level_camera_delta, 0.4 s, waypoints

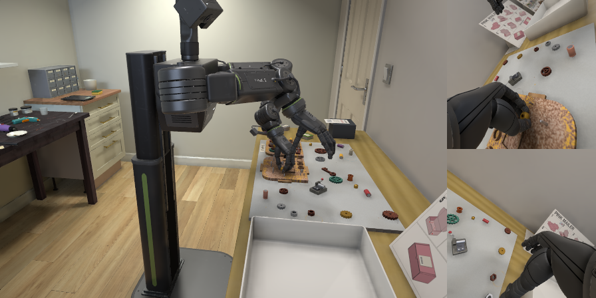R 239 297 789, 0 100 1, 94 0 -35, 81, tips 13 -10 103, 18 89 104, 3 90 105, -11 90 102, -24 88 86. L 214 450 1021, 0 100 0, -69 0 72, 9, tips 11 -26 105, 19 -47 105, 5 -49 105, -8 -36 47, -18 -35 43. Base. Camera 1314, 0 35 94, 100 0 0

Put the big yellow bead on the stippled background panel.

L500510500500500500492t502487496i499505498m500507497r500500500l500500500
